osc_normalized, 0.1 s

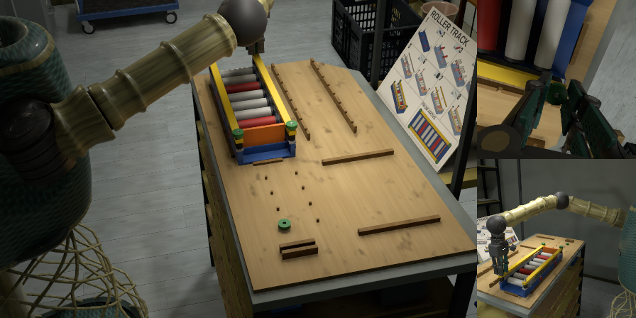R 809 235 121, 1 0 -100, 26 97 0, 25. Base. Camera 11 -1339 989, 33 73 -60, 89 -45 -5

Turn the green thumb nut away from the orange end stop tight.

[0.004, -0.002, -0.001, 0.000, 0.000, -0.317, 1.00, 0.000, 0.000, 0.000]
